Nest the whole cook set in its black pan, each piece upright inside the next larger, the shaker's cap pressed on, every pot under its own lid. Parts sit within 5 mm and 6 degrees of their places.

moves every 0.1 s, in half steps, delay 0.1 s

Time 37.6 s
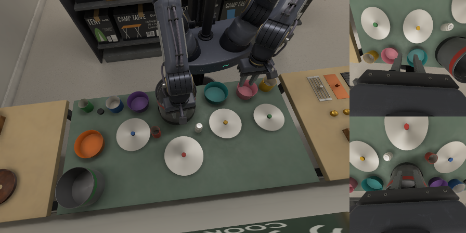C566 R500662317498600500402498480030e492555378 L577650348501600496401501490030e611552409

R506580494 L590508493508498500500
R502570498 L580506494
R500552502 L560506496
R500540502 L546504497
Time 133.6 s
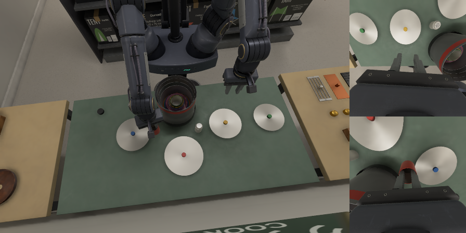C566 R469676314500600500405500469017e465566374 L556652341500600500400500499033e548547405

R504398508
R508400512
R515402522
R525406531
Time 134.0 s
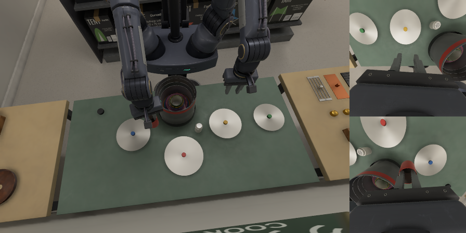C566 R471654317500600500405500469017e462557385 L556652341500600500400500499033e548547405

R537422545e502472558
R548438561
R556470570
R558500572
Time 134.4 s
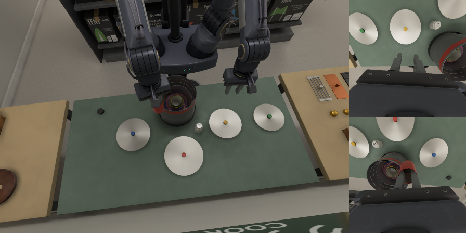C566 R479641327500600500405500469017e461552396 L556652341500600500400500499033e548548405

R554518567
R544524555
R533524541
R523516529
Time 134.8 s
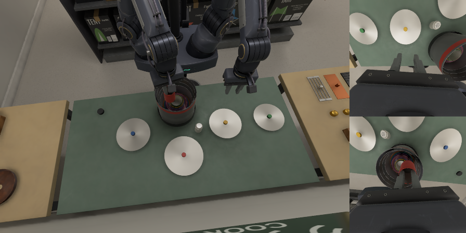C566 R491646341500600500405500469017e464550404 L556652341500600500400500499033e548548405

R513508518
hold
hold
hold
R505518518
